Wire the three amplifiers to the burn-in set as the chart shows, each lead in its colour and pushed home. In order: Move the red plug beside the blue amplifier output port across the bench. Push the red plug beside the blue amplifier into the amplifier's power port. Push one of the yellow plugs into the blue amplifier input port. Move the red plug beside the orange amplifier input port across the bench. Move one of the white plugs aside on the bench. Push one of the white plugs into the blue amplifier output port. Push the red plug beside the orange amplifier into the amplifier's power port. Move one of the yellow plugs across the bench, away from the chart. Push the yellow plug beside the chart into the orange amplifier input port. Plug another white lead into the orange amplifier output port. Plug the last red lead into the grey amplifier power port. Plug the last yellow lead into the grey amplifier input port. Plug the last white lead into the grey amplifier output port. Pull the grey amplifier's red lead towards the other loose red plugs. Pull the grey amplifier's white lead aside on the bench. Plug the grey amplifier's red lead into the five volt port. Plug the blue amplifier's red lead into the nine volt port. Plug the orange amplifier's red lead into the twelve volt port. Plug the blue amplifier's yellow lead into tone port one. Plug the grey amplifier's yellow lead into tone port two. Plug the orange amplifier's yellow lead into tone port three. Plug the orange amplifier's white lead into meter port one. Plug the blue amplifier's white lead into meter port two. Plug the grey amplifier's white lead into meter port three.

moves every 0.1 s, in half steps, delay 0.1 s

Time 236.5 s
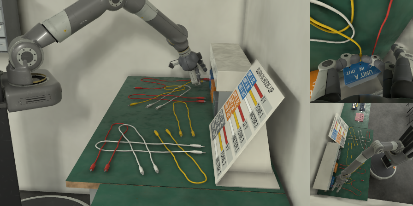C521 R557634683544586526511466593002t500485659i530593677m500510661r470591678e458526613

hold
Rr500502499
hold
Ri500513493r500513494
Ri500516491r500516492
Ri500516491r500516491
Ri500515490r500515490
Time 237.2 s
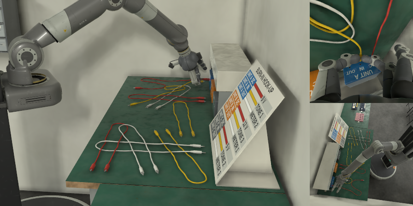C521 R557634683544586526512466593002t500485659i530604672m500510661r470604672e458526613

Ri500514489r500515489
Ri500513489r500513490
Rr500508493
Rr500504496
hold
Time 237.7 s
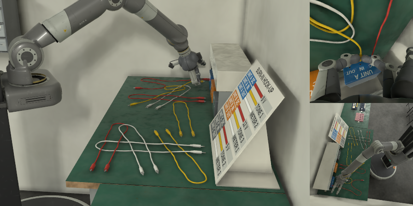C521 R557634683544586526512466593002t500485659i530624657m500510661r470624658e458526613

hold
R504500498
R510498497
R511498498
R508498499
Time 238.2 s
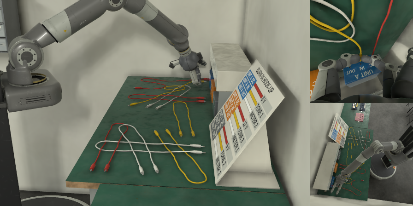C521 R558633683544586526512466593002t500485659i530626656m500510661r470623659e458526613

R508498499
R510500500
R508502499
R506502499
R506502499
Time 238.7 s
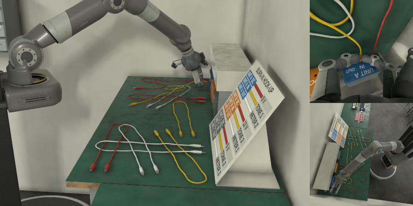C521 R561633683544586526512466593002t500485659i530626656m500510661r470623659e460528613

R506502499
R506500499
R506498499
R508500499
R510500497
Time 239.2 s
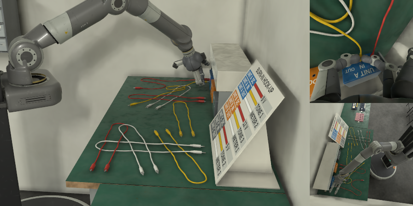C521 R562634683544586526511466593002t500485659i530626656m500510661r470623659e461529613

R510498497
R512498497
hold
hold
hold
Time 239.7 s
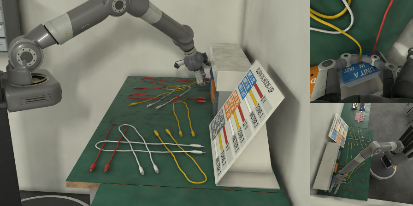C521 R564634683543586526512466593002t500485659i530626656m500510661r470623659e461531612

hold
hold
R501500498t500505497m500493496r500503498
R498500499t500501500m500499500r500501500
R498502499t500498500m500501500
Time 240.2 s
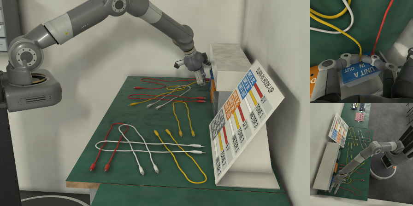C521 R564634683544586526511466593002t500485659i530626656m500510661r470624658e461531612

R496506499501500498500t500497500m500503500
R493510502504500498500t500495500m500505500
R492510504504500498500t500494500m500509500
R493510502502498497500t500497499i500499501m500507499r500503497
R495506504t500499499m500504499
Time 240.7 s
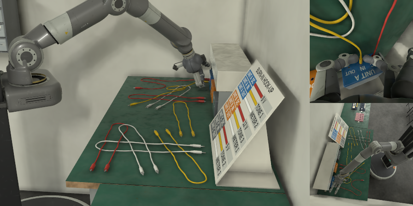C521 R562636683545585528511464593014t500479659i530626656m500516661r470621660e461530612

Rm500501499
Rr500505496
hold
Rt500501500r500503497
hold
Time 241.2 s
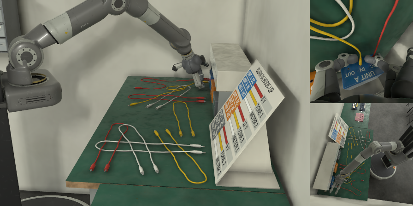C521 R562636683546584529510463592016t500479658i530625657m500519660r470624657e461530612

hold
Rt500505500m500495500
hold
Rm500495500
Rt500504500m500495500
Rm500495500
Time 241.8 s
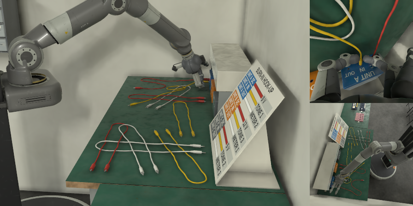C521 R562636683546584529510463592007t500484658i530625657m500514660r470624657e461530612

Rt500498500m500495500
Rt500504497i500497503m500492495r500497502
Rt500512493i500494505m500481488r500493506
Rt500518489i500493506m500475482r500492506
Ri500492506m500476483r500492506
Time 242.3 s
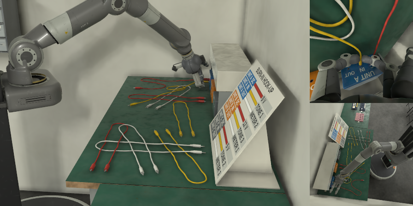C521 R562636683546584529510463592001t500485657i530622659m500509659r470621660e461530612

Ri500492506r500492506
Rt500515491i500492506r500492505
Ri500492505r500492505
Ri500492505r500492505
Ri500492505r500492505
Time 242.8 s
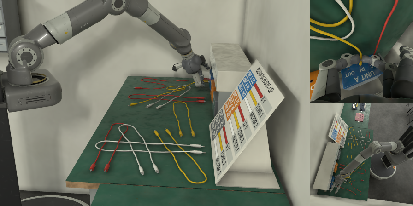C521 R562636683546584529510463592000t500487657i530610668m500510659r470608669e461530612

Ri500514490r500512492
Ri500515490r500515490
Ri500515489r500515490
Ri500510492r500511491
Rr500508493
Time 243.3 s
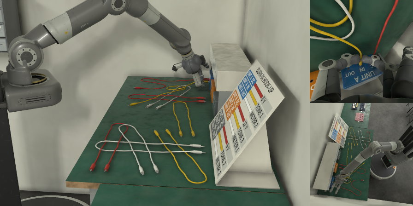C521 R562636683546584529510463592000t500487657i530620661m500510659r470618662e461530612

hold
hold
hold
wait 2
R504500498
R510498497
